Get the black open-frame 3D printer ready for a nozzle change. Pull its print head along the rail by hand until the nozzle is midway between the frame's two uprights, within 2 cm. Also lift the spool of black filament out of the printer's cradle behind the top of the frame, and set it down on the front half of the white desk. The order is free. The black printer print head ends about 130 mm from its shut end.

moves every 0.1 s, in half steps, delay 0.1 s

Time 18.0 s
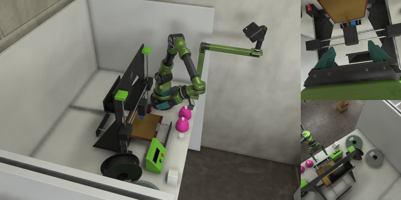C541 R513719504421558523472500404094e535662561

hold
hold
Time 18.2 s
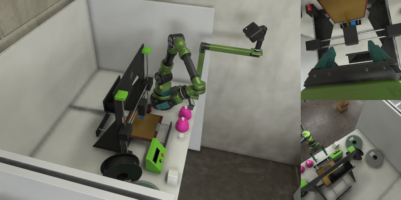C541 R513719504421558523472500404094e535662561

done
